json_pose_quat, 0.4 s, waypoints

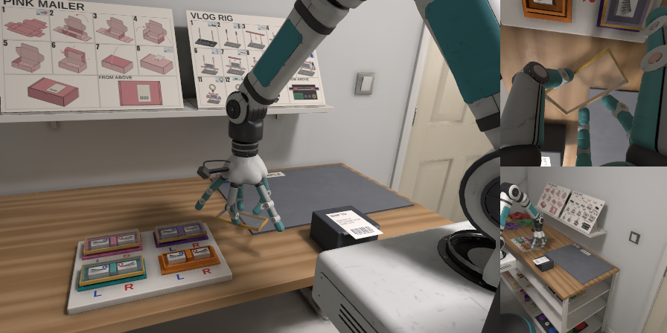R 506 186 80, 0 -1 -100, 67 -74 1, 55, tips 0 -35 147, 102 -33 138, 21 29 147, -21 29 147, -107 -35 135. Base. Camera -149 446 453, 87 -36 -34, -37 -93 4
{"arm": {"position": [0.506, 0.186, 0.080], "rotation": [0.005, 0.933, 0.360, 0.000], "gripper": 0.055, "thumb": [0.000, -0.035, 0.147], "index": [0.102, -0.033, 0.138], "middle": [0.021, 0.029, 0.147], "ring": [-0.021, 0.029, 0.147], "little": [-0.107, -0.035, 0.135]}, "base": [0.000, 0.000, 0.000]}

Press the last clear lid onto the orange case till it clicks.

{"arm": {"position": [0.465, 0.289, 0.080], "rotation": [-0.001, 0.786, 0.618, -0.002], "gripper": 0.040, "thumb": [0.000, -0.030, 0.146], "middle": [0.020, 0.025, 0.146], "ring": [-0.019, 0.026, 0.146]}}
